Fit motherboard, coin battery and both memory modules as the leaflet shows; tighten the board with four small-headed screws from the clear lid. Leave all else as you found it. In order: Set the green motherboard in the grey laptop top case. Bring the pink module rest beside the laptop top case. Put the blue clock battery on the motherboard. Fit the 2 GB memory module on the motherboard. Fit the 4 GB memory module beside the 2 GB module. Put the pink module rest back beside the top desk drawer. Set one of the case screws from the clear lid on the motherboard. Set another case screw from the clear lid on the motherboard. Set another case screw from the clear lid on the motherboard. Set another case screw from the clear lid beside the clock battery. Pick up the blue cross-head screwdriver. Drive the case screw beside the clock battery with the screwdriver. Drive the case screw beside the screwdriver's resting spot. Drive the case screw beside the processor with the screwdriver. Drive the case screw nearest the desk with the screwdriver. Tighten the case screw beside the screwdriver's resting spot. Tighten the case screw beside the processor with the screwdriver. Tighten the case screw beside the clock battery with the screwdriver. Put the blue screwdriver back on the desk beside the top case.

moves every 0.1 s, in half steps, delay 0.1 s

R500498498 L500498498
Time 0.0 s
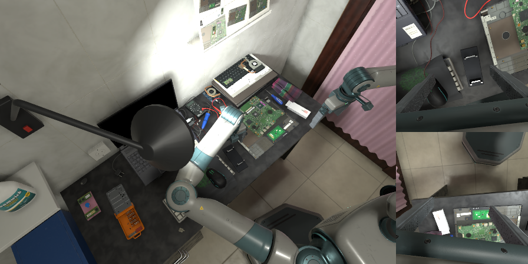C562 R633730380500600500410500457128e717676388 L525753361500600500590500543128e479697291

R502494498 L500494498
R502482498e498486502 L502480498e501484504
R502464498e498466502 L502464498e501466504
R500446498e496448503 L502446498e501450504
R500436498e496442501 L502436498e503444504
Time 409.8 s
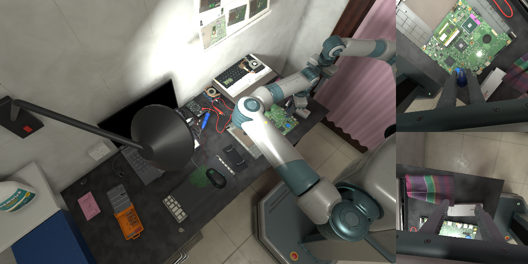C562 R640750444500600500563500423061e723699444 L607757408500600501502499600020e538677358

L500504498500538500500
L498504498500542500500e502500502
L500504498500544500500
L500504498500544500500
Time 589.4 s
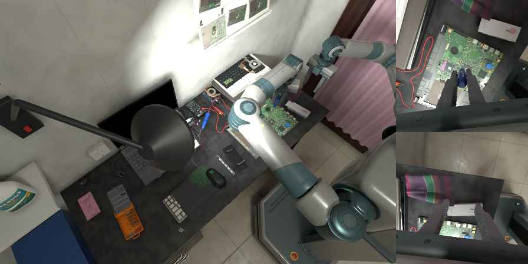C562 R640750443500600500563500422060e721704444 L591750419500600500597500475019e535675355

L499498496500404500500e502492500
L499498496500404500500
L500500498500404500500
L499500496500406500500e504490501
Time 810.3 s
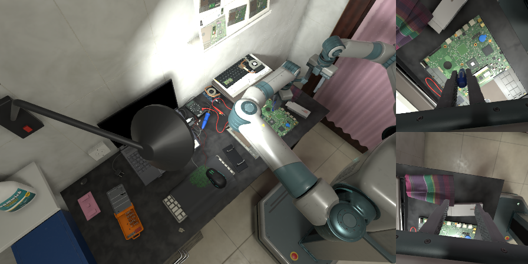C562 R640750443500600500563500422060e721704444 L591758419501600500527499404019e535677356

L498498498500364500500
L498498498500364500500
L498498498500364500500e504488501
L497498496500364500500
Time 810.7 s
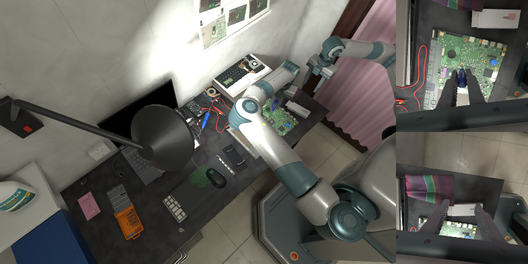C562 R640750443500600500563500422060e721704444 L591758419501600500590499457019e535675356

L497498496500364502500
L497498496500364500500e506482501
L497498496500366500500
L497498494500366500500
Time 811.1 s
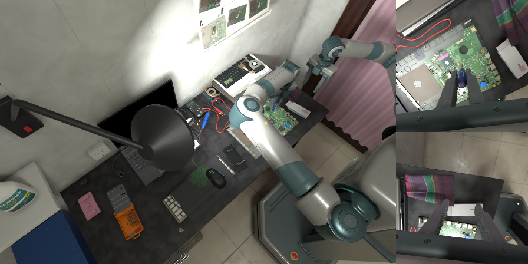C562 R640750443500600500563500422060e721704444 L590758419500600500592500539019e536672356

L499498494500364500500
L499498494500364500500e509482503
L499498494500364500500
L501498494500370502500
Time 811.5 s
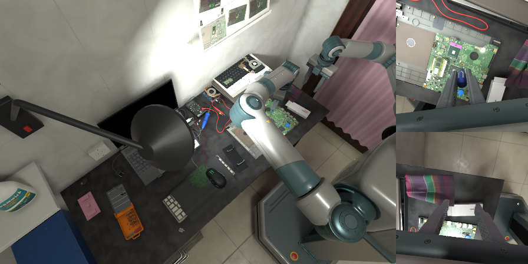C562 R639750443500600500563500422060e721704444 L590758419500600500532500595019e537669356

L501500496500440500500
L500504498500532500500e500510502
L498504500500602500500
L500502500500630500500
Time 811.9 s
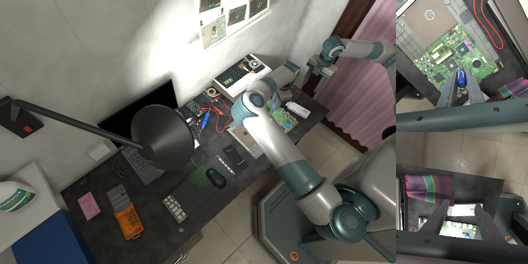C562 R640750443500600500563500422060e721704444 L590758419500600500490500600019e538667356

L500502500500636498500e494528501
L500502500500638498500
L500502500500638498500
L502502500500638500500e498522502
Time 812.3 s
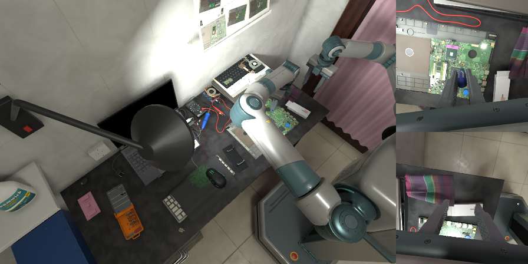C562 R640750443500600500563500422060e721704444 L590758419500600500566500576019e537670356

L502502498500638500500
L504502497500638500500
L504502497500638500500e501524504
L504502497500638498500
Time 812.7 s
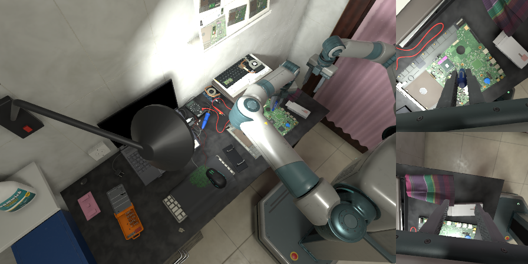C562 R640750443500600500563500422060e721704444 L591758420500600500600500501019e536674356

L503502495500638498500e500516502
L503502495500638498500
L503502493500638500500
L501502494500640500500e500516502
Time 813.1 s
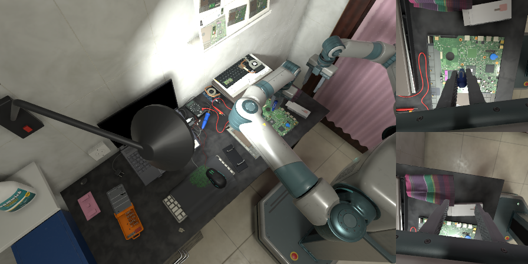C562 R639750443500600500563500422060e721704444 L591758419500600500567500425019e536676356

L501502494500640500500
L499502494500638498500
L499502494500638500500e500516502
L499502494500638500500
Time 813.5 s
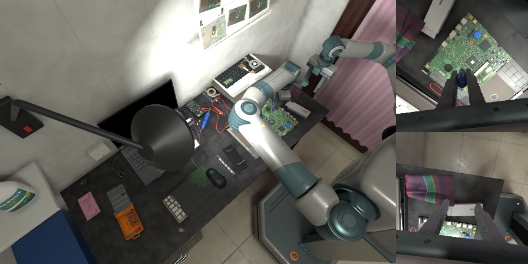C562 R640750443500600500563500422060e721704444 L591758419500600500487500401019e535678356

L499502494500638500500
L497502494500638500500e500514502
L497502494500638500500
L497502496500638500500e498508498
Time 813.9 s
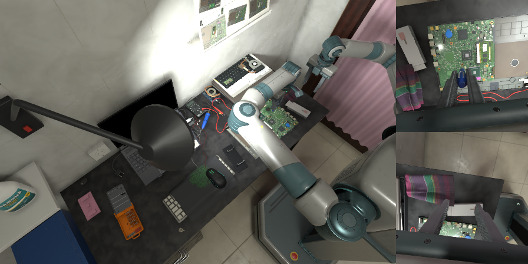C562 R640750443500600500563500422060e721704444 L591758418500600500417500444019e535680356

L495502497500638500500
L495502497498610500500
L497502496500564500500
hold
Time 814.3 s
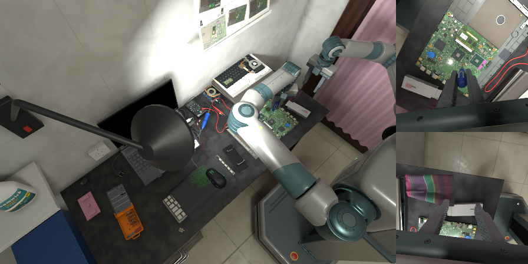C562 R640750443500600500563500422060e721704444 L591758418499600500402499521019e534681356

hold
hold
L500500498498454500500e507500505
L502498498500406500500
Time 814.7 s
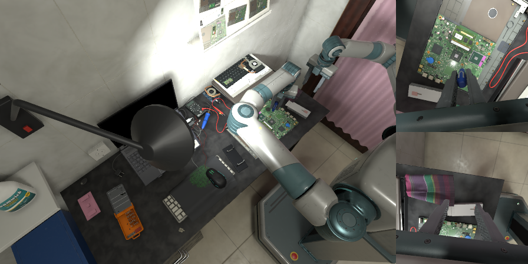C562 R640750443500600500563500422060e721704444 L591758418499600500405499531019e534681355

L502498498500374500500e509492507
L502498498500366500500
L502498500500364500500
L502498500500364500500e504494501
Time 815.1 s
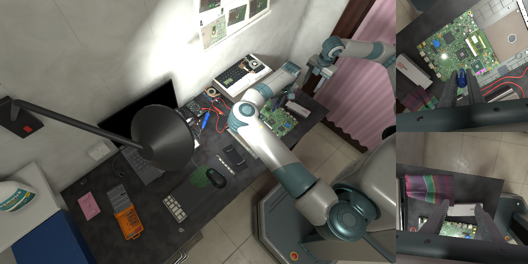C562 R640750443500600500563500422060e721704444 L591758418500600500406499466019e534680356

L502498500500364500500
L500498500500364500500
L500498500500364500500e507492505
L500498500500364500500
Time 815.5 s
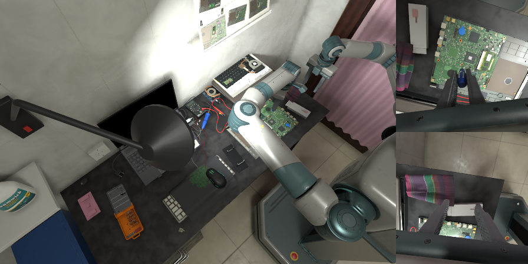C562 R640750443500600500563500422060e721705444 L591758419500600499464500407019e535679356

L500498500500364502500
L498498500500364502500e504492501
L498498498500364500500
L496498499500364500500e504486501
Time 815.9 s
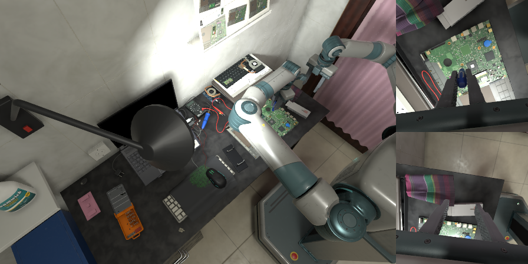C562 R639750443500600500563500422060e721704444 L591758419500600500546500411019e536677356

L498498498500364500500
L498498498500364500500
L497498496500364500500e504486501
L497498496500366500500
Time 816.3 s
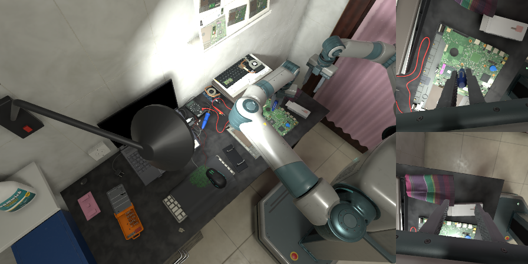C562 R640750443500600500563500422060e721704444 L591758419500600500597500476019e536674356

L497498496500366500500
L497498496500364500500e506484501
L497498494500364500500
L499498494500364500500
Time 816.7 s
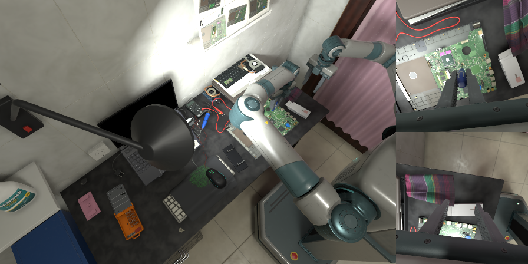C562 R640750443500600500563500422060e721704444 L590758419500600500582500557019e536671356

L499498494500364500500e509482503
L499498494500364502500
L501498494500370500500
L501502496500440500500
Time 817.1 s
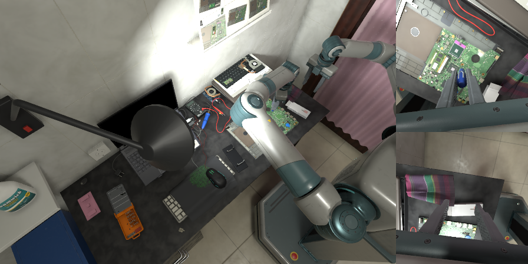C562 R639750443500600500563500422060e721704444 L590758419500600500512500599019e537667356

L500506498500532500500e500512502
L498508500500602500500
L500508500500630500500
L500508500500636498500e494532503
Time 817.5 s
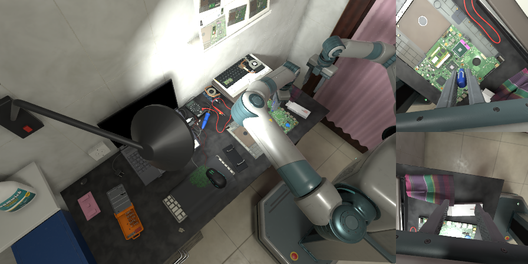C562 R640750443500600500563500422060e721704444 L590758419500600500509500600019e538667356

L500508500500638498500e496526503
L500508500500638498500
L502508500500638500500
L502508498500638500500e499530504
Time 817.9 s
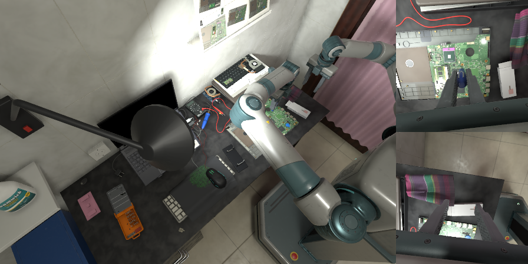C562 R640750443500600500563500422060e721704444 L590758419500600500580500560019e536671356

L504508497500638500500e498526502
L502508498500638498500e501522504
L504508497500640498500e501524504
L503508495500640498500e501524504
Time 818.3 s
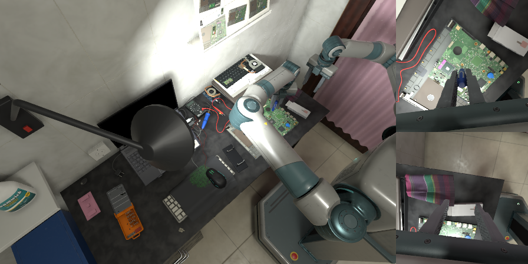C562 R640750443500600500563500422060e721704444 L591758420500600500598500479019e536674356

L503508495500638500500e498522500
L501508494500638500500e498520500
L501508494500638498500e498520500
L501508494500638498500e498518500
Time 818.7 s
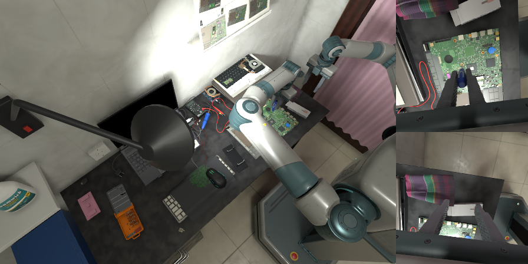C562 R640750443500600500563500422060e721704444 L591758419500600500549500413019e536676356

L501508494500638500500
L501508494500640500500
L499508494500640500500
L497508494500638498500e498516500
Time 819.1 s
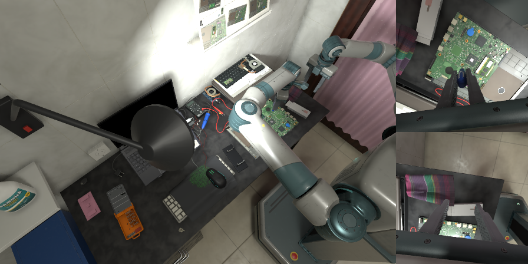C562 R640750443500600500563500422060e721704444 L591758419500600500467500406019e535678356

L497508494500638498500e498514500
L497508494500638498500e500512502
L497508494500640500500e500516502
L497508496500638500500e498514498
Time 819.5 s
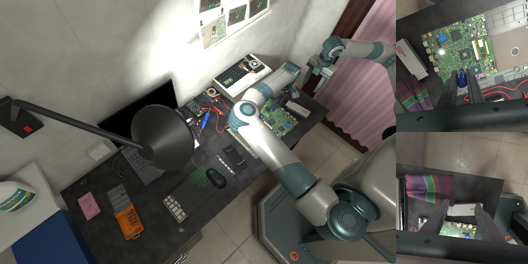C562 R639750443500600500563500422060e721704444 L591758418500600500407500463019e535680356

L497508496500608500500
L497508496500562498500
L497508496500526498500
hold
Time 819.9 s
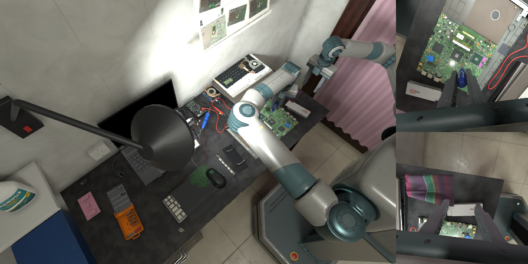C562 R640750443500600500563500422060e721705444 L591758418499600500404499529019e534680356

hold
L500506498500494500500
L502502498500454500500
L502500498500408500500
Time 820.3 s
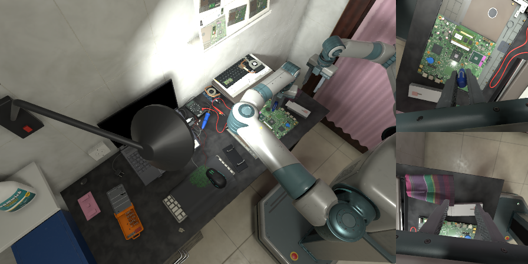C562 R640750443500600500563500422060e721705444 L591758418500600500405500531019e534681355

L502498498500378500500e505496503
L502498498500366500500
L502498498500364500500
L502498500500364500500e507496505
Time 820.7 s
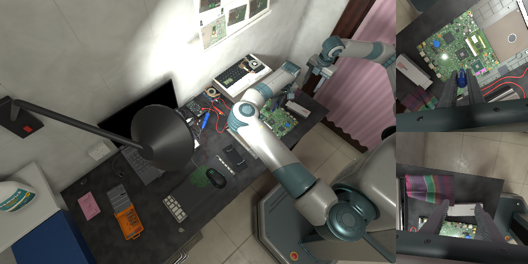C562 R639750443500600500563500422060e721704444 L591758418500600499406500466019e534680356

L502498500500364500500
L502498500500364500500e509490507
L500498500500364502500
L500498500500364502500e507490503
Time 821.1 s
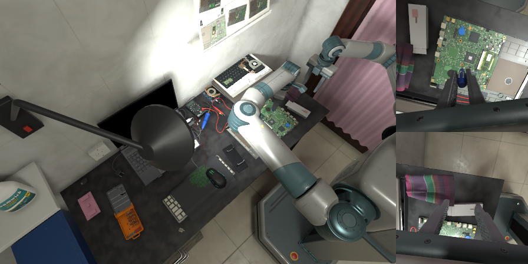C562 R640750443500600500563500422060e721704444 L591758419500600500463500407019e535679356

L498498500500364500500
L498498500500364500500e504490501
L498498500500364500500
L498498498500364500500e507484503
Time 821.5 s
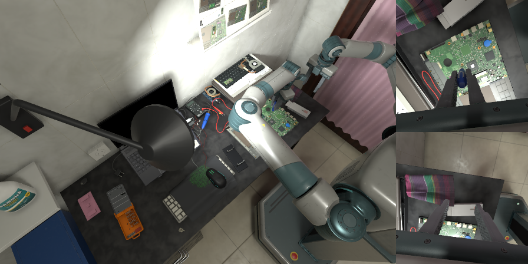C562 R640750443500600500563500422060e721704444 L591758419500600500546499411019e535677356

L498498498500364500500
L497498496500364500500
L497498496500364500500e504490501
L497498496500364500500
